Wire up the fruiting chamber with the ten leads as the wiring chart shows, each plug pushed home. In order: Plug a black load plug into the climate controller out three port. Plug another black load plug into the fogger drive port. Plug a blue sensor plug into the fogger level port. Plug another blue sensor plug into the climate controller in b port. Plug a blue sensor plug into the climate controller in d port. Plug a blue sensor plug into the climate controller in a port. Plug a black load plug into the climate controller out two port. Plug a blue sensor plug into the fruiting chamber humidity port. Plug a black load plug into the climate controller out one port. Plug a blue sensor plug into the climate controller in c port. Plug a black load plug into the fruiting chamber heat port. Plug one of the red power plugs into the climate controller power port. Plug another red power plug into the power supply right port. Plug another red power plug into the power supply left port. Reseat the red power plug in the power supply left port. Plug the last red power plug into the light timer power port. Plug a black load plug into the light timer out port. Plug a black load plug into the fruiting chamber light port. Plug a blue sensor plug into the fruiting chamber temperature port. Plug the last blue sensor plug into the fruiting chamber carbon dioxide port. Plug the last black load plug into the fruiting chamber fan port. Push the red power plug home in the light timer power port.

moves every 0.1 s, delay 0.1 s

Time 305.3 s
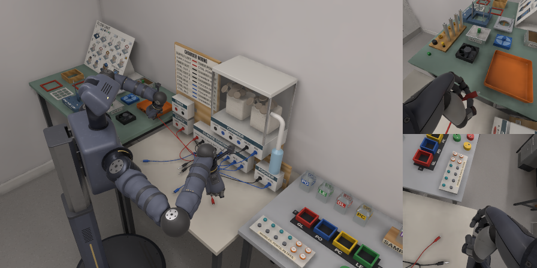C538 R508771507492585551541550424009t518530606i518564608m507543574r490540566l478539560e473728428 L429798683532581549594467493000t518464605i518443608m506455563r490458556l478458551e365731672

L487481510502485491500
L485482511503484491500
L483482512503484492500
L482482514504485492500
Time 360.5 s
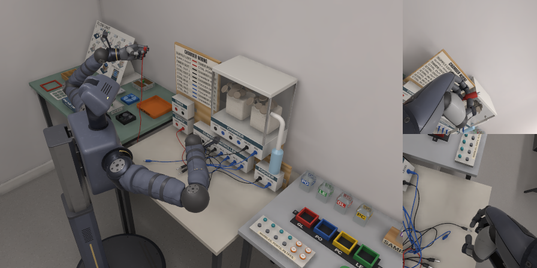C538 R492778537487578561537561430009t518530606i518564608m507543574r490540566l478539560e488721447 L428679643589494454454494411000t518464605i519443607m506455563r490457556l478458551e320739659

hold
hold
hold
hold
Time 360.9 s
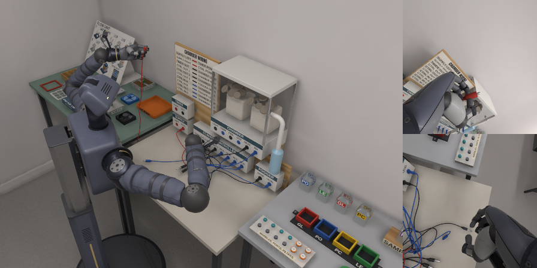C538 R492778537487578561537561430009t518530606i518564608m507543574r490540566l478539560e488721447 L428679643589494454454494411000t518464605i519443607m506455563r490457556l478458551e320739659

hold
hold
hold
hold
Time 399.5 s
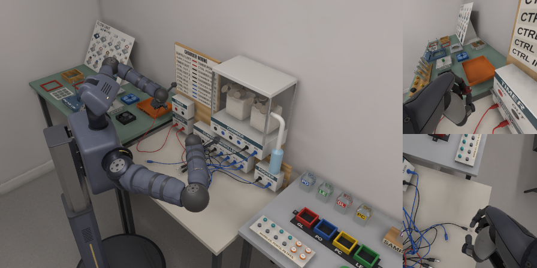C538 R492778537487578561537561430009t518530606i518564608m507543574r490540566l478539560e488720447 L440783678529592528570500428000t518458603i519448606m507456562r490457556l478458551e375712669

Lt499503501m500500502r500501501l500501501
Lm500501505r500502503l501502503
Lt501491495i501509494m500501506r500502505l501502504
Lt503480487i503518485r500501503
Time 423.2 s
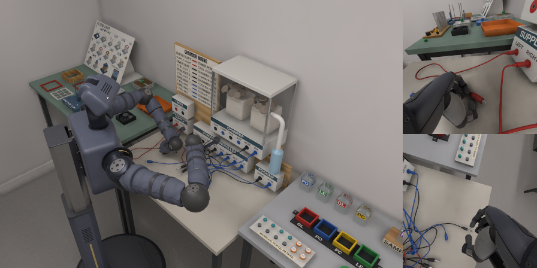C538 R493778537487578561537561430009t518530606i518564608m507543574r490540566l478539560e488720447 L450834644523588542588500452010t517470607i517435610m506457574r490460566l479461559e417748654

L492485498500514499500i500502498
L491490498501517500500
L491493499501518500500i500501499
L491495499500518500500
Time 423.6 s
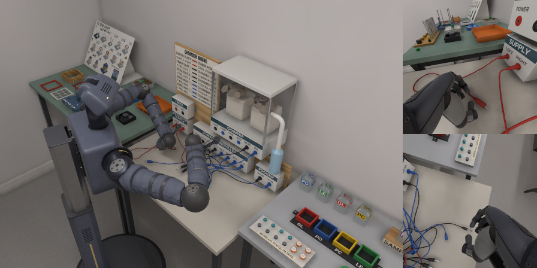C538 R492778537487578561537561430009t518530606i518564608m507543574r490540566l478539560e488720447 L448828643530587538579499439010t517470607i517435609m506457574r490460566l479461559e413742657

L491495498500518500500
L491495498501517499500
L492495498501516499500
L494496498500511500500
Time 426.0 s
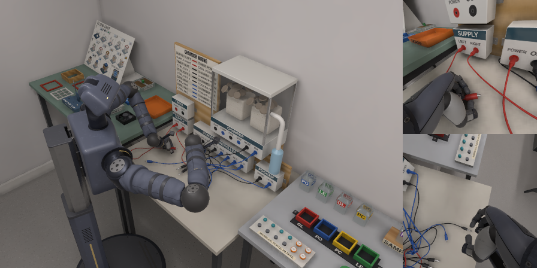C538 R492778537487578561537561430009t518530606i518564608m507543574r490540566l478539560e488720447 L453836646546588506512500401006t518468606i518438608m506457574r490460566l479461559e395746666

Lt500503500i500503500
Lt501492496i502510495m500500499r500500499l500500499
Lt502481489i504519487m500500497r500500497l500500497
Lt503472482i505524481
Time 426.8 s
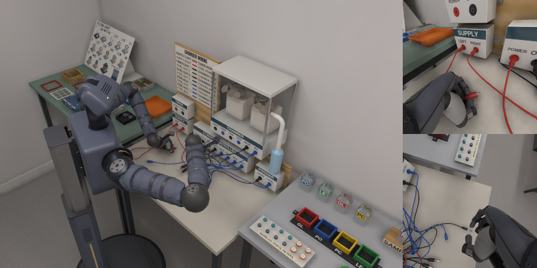C538 R492778537487578561537561430009t518530606i518564608m507543574r490540566l478539560e488720447 L453837646546588505512500401000t519464605i519443606m506456570r491460562l479461556e395746666

Lt503475482i505524482m500500497r500500497l500500498
L500500500m500500497l500500498
L500493500m500500497r499499498l500499498
L499483502500499500500t503476483i505523483m500500497r499499498l500499498
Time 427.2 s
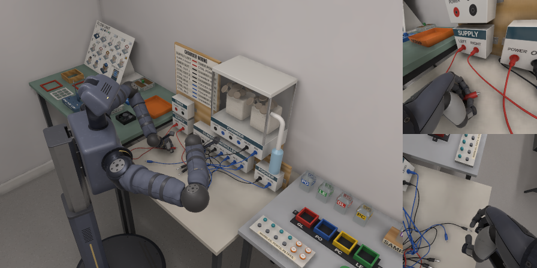C538 R492778537487578561537561430009t518530606i518564608m507543574r490540566l478539560e488720447 L453836646546589506512500401000t519464605i519443607m506456566r491460558l479460553e396746666

L497472506500496500500t502480487i504520487m500500497r500499498l500499498
L494465511500491501500t501484490i503517490m500500497r500499497
L491462518499486501500t501488493i503513493m500499498r500499498l500499498
L490462523499482502500r499499499
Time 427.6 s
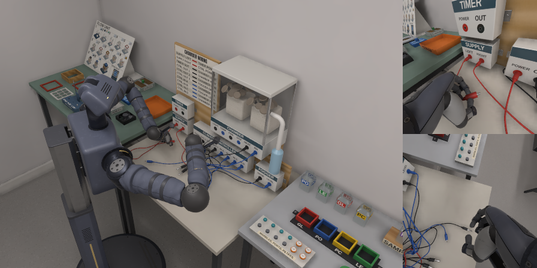C538 R492778537487578561537561430009t518530606i518564608m507543574r490540566l478539560e488720447 L451823650545589510521500402000t518465606i519443607m506456562r490459556l478459551e391740668

L490463528500481502500t502484490i504516490m500499500r499498500l500499500
L491465531500481502500t502481488i504518488e485481503
L493470535499481502500t502481489e486484502
L496474538499482502500t501484491i503516490e487487502
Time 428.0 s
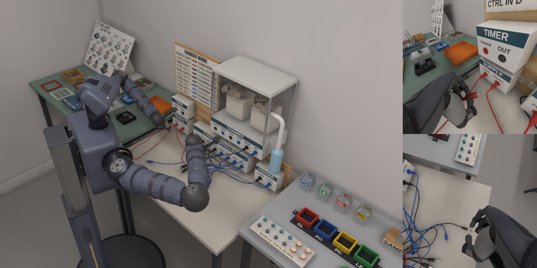C538 R492778537487578561537561430009t518530606i518564608m507543574r490540566l478539560e488720447 L446808663538590521548500412001t518465605i519443607m506455562r490457555l478457550e383731671

L498480539499484502500t501487493i503513492
L500485537499487501500t501488494i502512493
L503490531500491501500
L505492525500493500500m500500501l500501500
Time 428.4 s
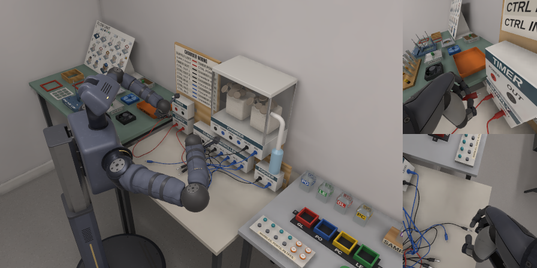C538 R492778537487578561537561430009t518530606i518564608m507543574r490540566l478539560e488720447 L445800680531591526566499425002t518465606i520443607m506455562r490457555l478457550e378727671

L507495518500496500500
L507498512
L505499506
hold
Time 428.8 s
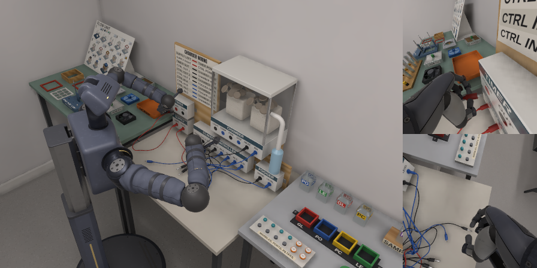C538 R492778537487578561537561430009t518530606i518564608m507543574r490540566l478539560e488720447 L448798687529592528570499428001t517465606i522443607m506455563r489457555l478458550e379727671

hold
hold
L501501500500495501500
L503501501500490501500
L504501502499488501500
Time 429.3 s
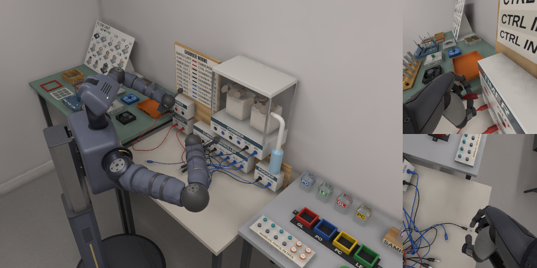C538 R492778537487578561537561430009t518530606i518564608m507543574r490540566l478539560e488720447 L448798687529591528570500429001t517465606i522443607m506455563r489457555l478458550e381727671

L504501502499488501500t503488493
L503501502499488501500
L503501502499489501500
L502500501499493501500
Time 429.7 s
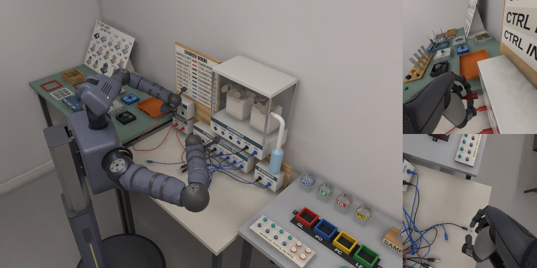C538 R492778537487578561537561430009t518530606i518564608m507543574r490540566l478539560e488720447 L450799688521592532583500444002t518465606i522443607m506455563r489457555l478458550e388728669

hold
L500500500
hold
Lt503487494
L500500501500502499500
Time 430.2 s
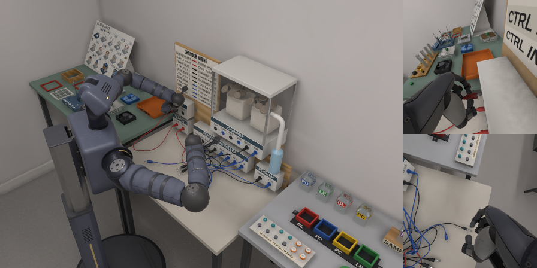C538 R492778537487578561537561430009t518530606i518564608m507543574r490540566l478539560e488720447 L450799688518593532586500449002t518465606i522443607m506455563r489457555l478458550e390728669

L500500501500504499500
L500500501
L501499502
L502498502501502500500
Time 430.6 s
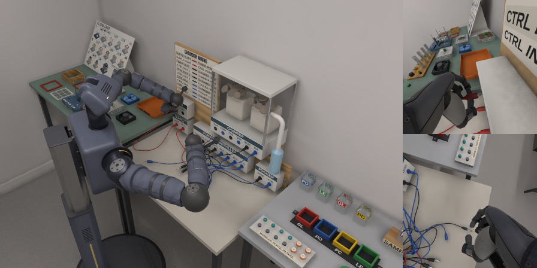C538 R492778537487578561537561430009t518530606i518564608m507543574r490540566l478539560e488720447 L450799689520593532584500446002t519465606i522443607m506455563r489457555l478458550e389728669

L503498502501504500500
L502498503500506500500
L503498503499508500500t504486492i500514491
L503498503499506500500t504483490i500516489
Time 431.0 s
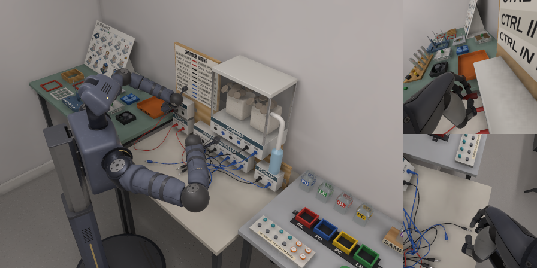C538 R492778537487578561537561430009t518530606i518564608m507543574r490540566l478539560e488720447 L451799689521592532582500443002t518465606i522443607m506455563r489457555l478458550e388728669

Lt505480488i502518487
Lt505478486i504520486
L501500502500500500500t505475484i505522485
Lt505473482i506523483
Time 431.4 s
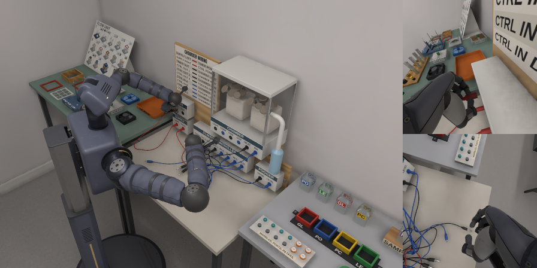C538 R492778537487578561537561430009t518530606i518564608m507543574r490540566l478539560e488720447 L452798690523593529578500438001t519465606i519443606m506455563r489457555l478458550e387728669

Lt505473481
L501500502
L501500502500500500500
L502500504500503500500
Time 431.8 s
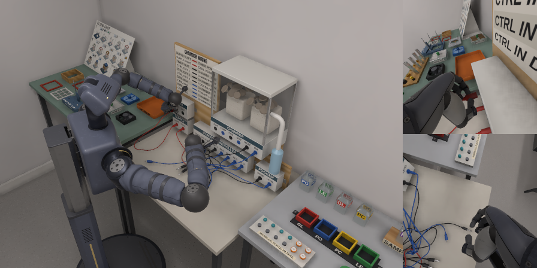C538 R492778537487578561537561430009t518530606i518564608m507543574r490540566l478539560e488720447 L452798689523593529578500437001t519465606i519443607m506455563r489457555l478458550e387728669

L503501506499507501500
L505500507499507500500
L506500508500505500500
L508501508500503500500
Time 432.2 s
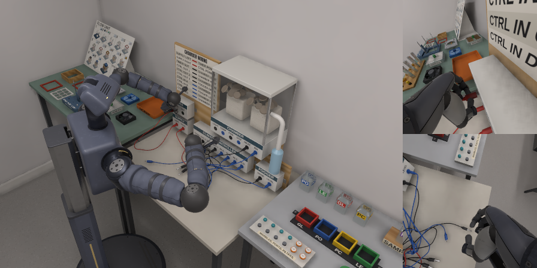C538 R492778537487578561538561430009t518530606i518564608m507543574r490540566l478539560e488720447 L452798690525593526573500432001t519465606i519443607m506455563r489457555l478458550e385727670

L509501508
L509500508t504474482i506524482
hold
hold
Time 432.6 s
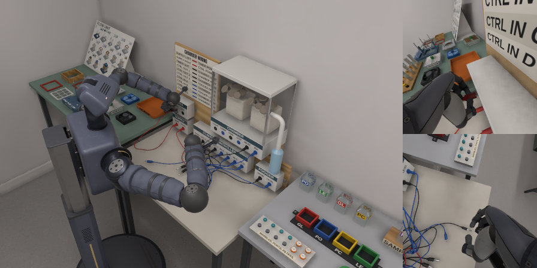C538 R492778537487578561538561430009t518530606i518564608m507543574r490540566l478539560e488720447 L452798691525593526571500430000t517464605i519443607m506455563r489457555l478458550e385727670

hold
L506500504
L505499502e502496499
L504499503
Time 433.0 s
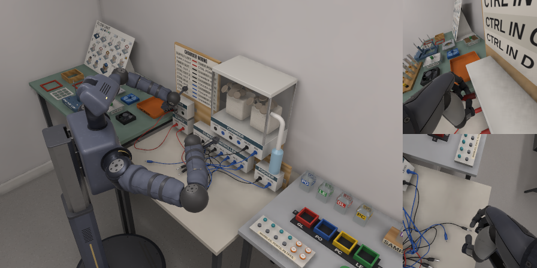C538 R492778537487578561538561430009t518530606i518564608m507543574r490540566l478539560e488720447 L453798691525593526571500430000t515464605i519443607m506455563r489457555l478458550e385727670

hold
L505499502
L506499501
L507501501
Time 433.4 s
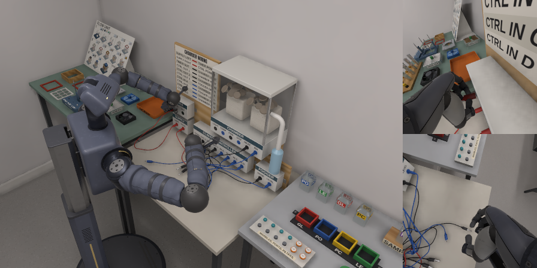C538 R492778537487578561537561430009t518530606i518564608m507543574r490540566l478539560e488720447 L452798691525593526571500430000t515464605i519443607m506455563r489457555l478458550e385727670

L507503501
L505503503
L505502505
L506500506
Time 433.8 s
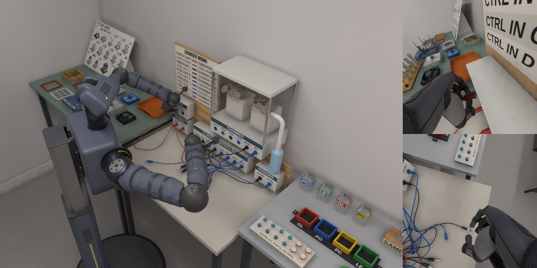C538 R492778537487578561538561430009t518530606i518564608m507543574r490540566l478539560e488720447 L453798691525593526571500430000t515464605i519443607m506455563r489457555l478458550e385727670

L507499506
L508500505
L508501505
hold
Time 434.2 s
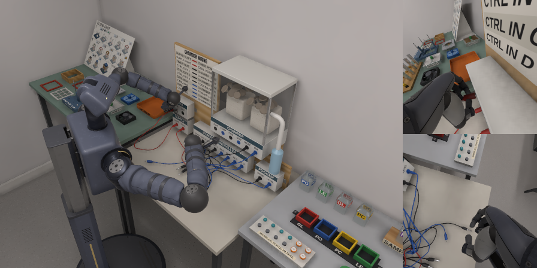C538 R492778537487578561538561430009t518530606i518564608m507543574r490540566l478539560e488720447 L453798691525593526571500430000t514464605i519443607m506455563r489457555l478458550e386727670

L508501505
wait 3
L508501506
hold
L508500507
hold
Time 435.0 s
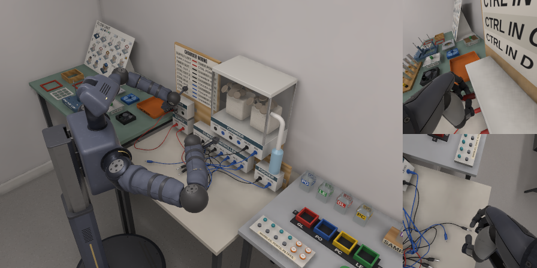C538 R492778537487578561538561430009t518530606i518564608m507543574r490540566l478539560e488720447 L453798692525593526571500430000t514464605i519443607m506455563r489457555l478458550e386727670

hold
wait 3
L510501507
L511501509
hold
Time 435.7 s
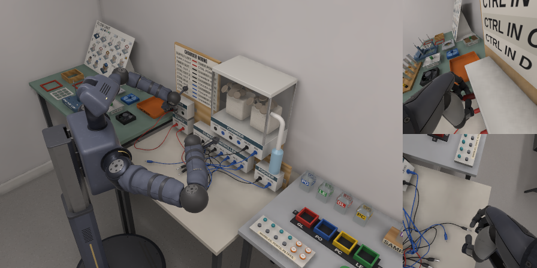C538 R492778537487578561538561430009t518530606i518564608m507543574r490540566l478539560e488720447 L453798692525593526571500430000t513463604i519443607m506455563r489457555l478458550e386727670

hold
hold
hold
hold
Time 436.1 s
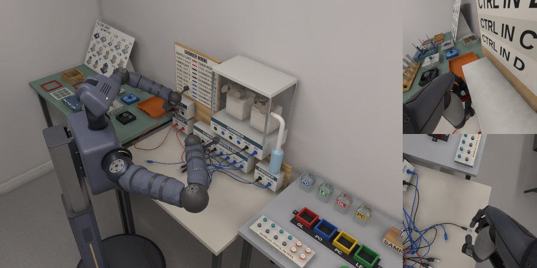C538 R492778537487578561538561430009t518530606i518564608m507543574r490540566l478539560e488720447 L454798693525593526571500430000t513464605i519443607m506455563r489457555l478458550e387727669

hold
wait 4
L503500503t504487493i503514492
L499500500t500501500i500501500
L499501500500500500500t500501500i500499500
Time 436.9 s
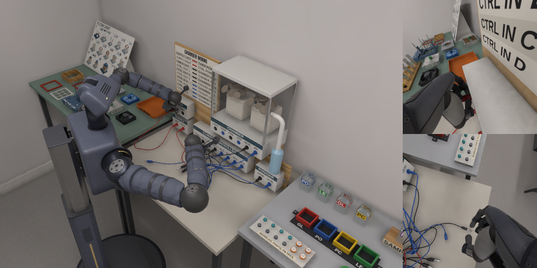C538 R492778537487578561537561430009t518530606i518564608m507543574r490540566l478539560e488720447 L454798693526593526571500430000t513464605i518442607m506455563r489457555l478458550e386727670

L499500500t500503500i500498500
L497494497t500503500i500497500
L495487493500498500500t501505501i499496499m500501503r500501502l500501501
L493484483499492499500t503504501i499496500m500501507r500502506l501502505
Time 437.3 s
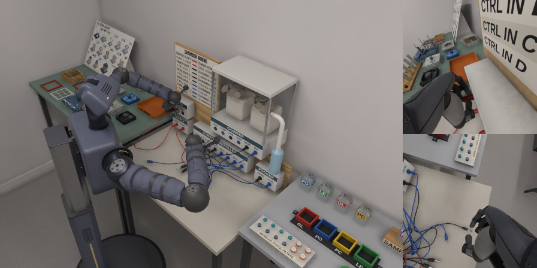C538 R493778537487578561537561430009t518530606i518564608m507543574r490540566l478539560e488720447 L453796692525593526572500430006t513468605i518439608m506455563r489457555l478458551e385726670

L493487472499484498500t504502500m500502507r500501504l501501504
L496495463499476497500t503500500m500500506r501502504l501502504
L498503459498471496500t502499500m500500505r500501505l501501504e526498492
L501507461497469494500r500501505l501501504e528495490
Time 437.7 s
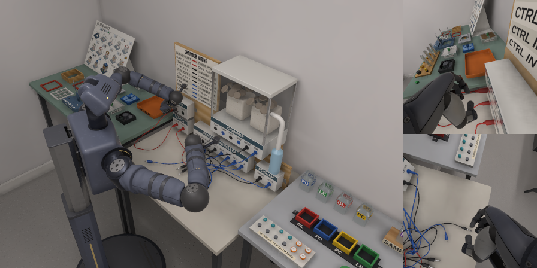C538 R492778537487578561537561430009t518530606i518564608m507543574r490540566l478539560e488720447 L451792679521593531588496452009t516470606i518436608m506457571r490459561l478461555e389725669

L503508465498469491500r500499503l500499503e524492490
L505508468499469489500r500500502l500500502e519497492
L506508471500469488500m500500501e513504495
L507509474501469487500e511507496
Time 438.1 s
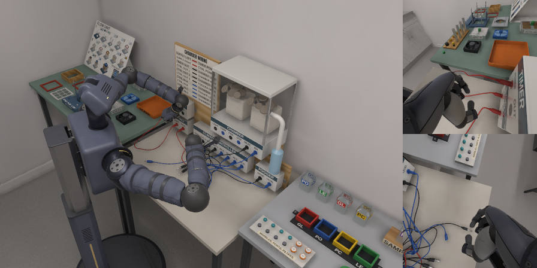C538 R492778537487578561537561430009t518530606i518564608m507543574r490540566l478539560e488720447 L452796664518590539598482496009t517470606i518436608m506457573r490460565l478461559e399723665

L509509476502470486500
L510508477504471486500
L510508478506471487500
L510509478507471488500
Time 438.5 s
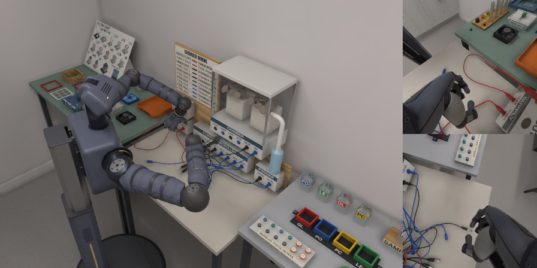C538 R492778537487578561537561430009t518530606i518564608m507543574r490540566l478539560e488720447 L456799655516584551585462537009t517470606i518436608m506457574r490460566l478461560e403726663

L511509479508470489500
L511510478508470492500
L512510478508469494500
L512511478506468496500
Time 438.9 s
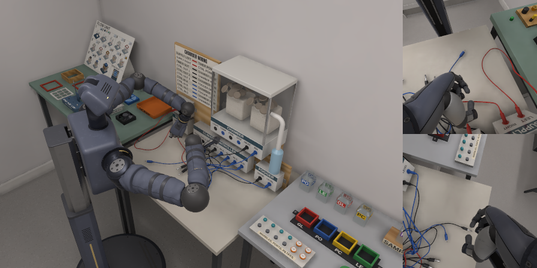C538 R492778537487578561537561430009t518530606i518564608m507543574r490540566l478539560e488720447 L460803646500576565555446563009t517470606i518436608m506457574r490460566l478461560e409729660

L513512478503468498500
L513513478499468501500
L513513478496468502500
L513514478492469502500
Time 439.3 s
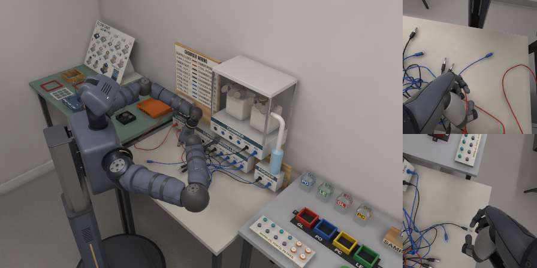C538 R492778537487578561537561430009t518530606i518564608m507543574r490540566l478539560e488720447 L464808637473574562523442578009t517470606i518436608m506457574r490460566l478461560e418735654

L513514479488471501500
L512514481484472499500
L511514482481474497500
L510514483480475495500
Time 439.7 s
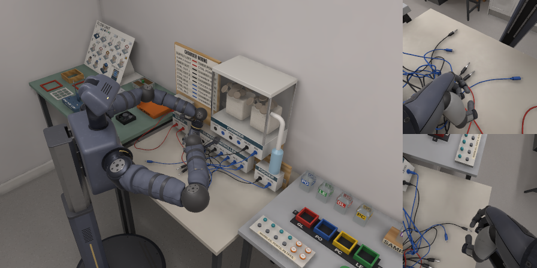C538 R493778537487578561537561430009t518530606i518564608m507543574r490540566l478539560e488720447 L469814626450581531486457589009t517470606i518436608m506457574r490460566l478461560e420743652

L510514484480476493500
L509513486482479492500
L507511487485482493500
L505508490489486494500
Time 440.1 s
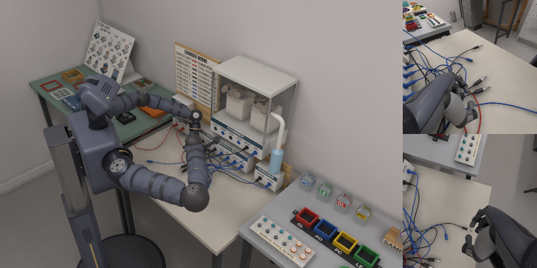C538 R492778537487578561537561430009t518530606i518564608m507543574r490540566l478539560e488720447 L474820617454588489452486587009t517470606i518436608m506457574r490460566l478461560e413753656

L504506493493490495500
L502503496496495497500
hold
hold
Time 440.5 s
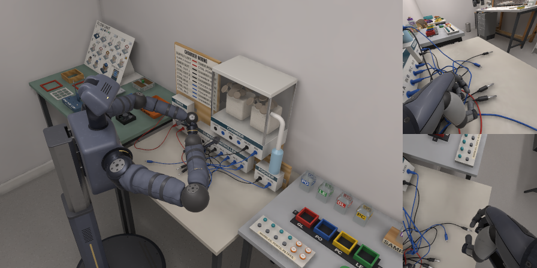C538 R492778537487578561537561430009t518530606i518564608m507543574r490540566l478539560e488720447 L476823614463588471438500579009t517470606i518436608m506457574r490460566l478461560e407758658

hold
L492501492500505500500
L484503485500510500500
L484512484500510500500
L489522488500508500500
